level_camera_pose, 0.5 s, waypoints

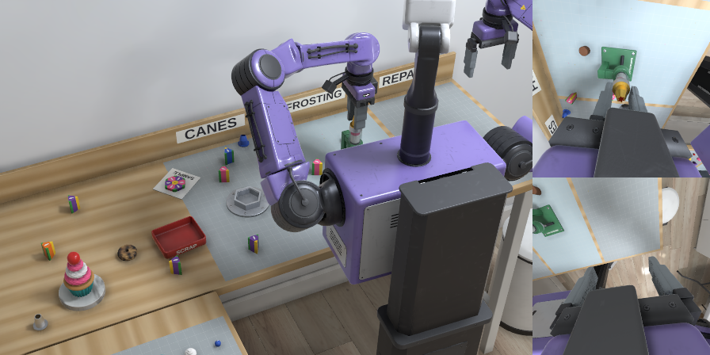R 518 1070 1645, 0 100 0, 94 0 33, 94. L 204 1216 1634, 0 100 0, 32 0 -95, 31. Base. Camera 1377, -1 65 76, 100 2 0
R629767661500600500594500533094 L551804659500600500532500405031 B500500500

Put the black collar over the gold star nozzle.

L546790655500600500549500413059
